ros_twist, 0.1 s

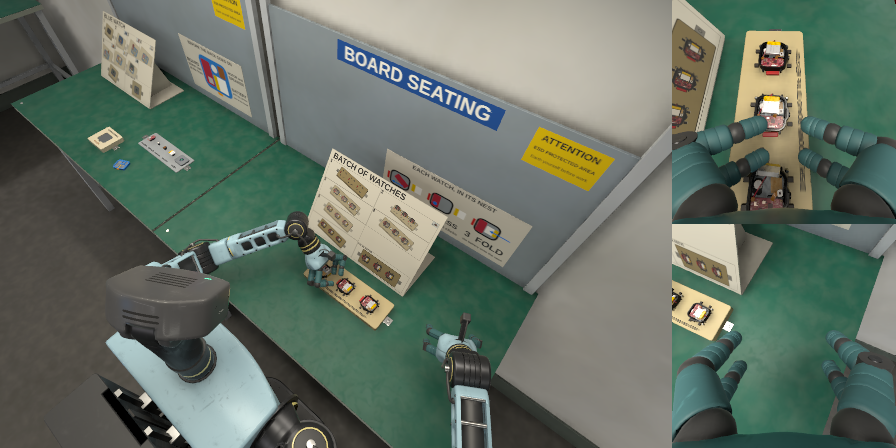R 483 -326 985, 52 25 -82, 43 -90 -1, 87, tips 19 -52 131, 19 52 131, -19 52 131, -19 -52 131. L 473 33 865, 0 -65 -76, -100 0 0, 28, tips 19 22 109, 19 -22 109, -19 -22 109, -19 22 109. Base. Camera 63 -309 1891, 46 38 -81, 64 -77 0

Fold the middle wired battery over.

right_twist: {linear: {x: 0.000, y: 0.000, z: 0.000}, angular: {x: 0.00, y: 0.00, z: 0.00}}
right_gripper: {position: 0.087}
right_thumb: {thumb_x: 0.000, thumb_y: 0.000, thumb_z: 0.000}
right_index: {index_x: 0.000, index_y: 0.000, index_z: 0.000}
right_middle: {middle_x: 0.000, middle_y: 0.000, middle_z: 0.000}
right_ring: {ring_x: 0.000, ring_y: 0.000, ring_z: 0.000}
left_twist: {linear: {x: -0.005, y: 0.059, z: -0.015}, angular: {x: 0.14, y: 0.03, z: 0.00}}
left_gripper: {position: 0.028}
left_thumb: {thumb_x: 0.000, thumb_y: 0.000, thumb_z: 0.000}
left_index: {index_x: 0.000, index_y: 0.000, index_z: 0.000}
left_middle: {middle_x: 0.000, middle_y: 0.000, middle_z: 0.000}
left_ring: {ring_x: 0.000, ring_y: 0.000, ring_z: 0.000}
cmd_vel: {linear: {x: 0.000, y: 0.000}, angular: {z: 0.00}}
